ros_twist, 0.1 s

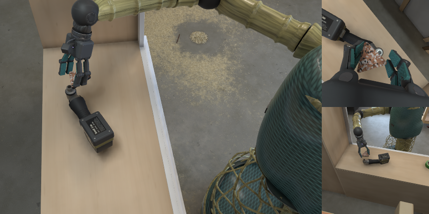R 804 308 911, 0 44 -90, 98 -16 -8, 69. Camera 145 818 1846, 30 -51 -81, -82 -57 5

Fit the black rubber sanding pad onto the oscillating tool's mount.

twist: {linear: {x: 0.090, y: 0.065, z: -0.058}, angular: {x: 0.04, y: 0.02, z: 0.02}}
gripper: {position: 0.059}
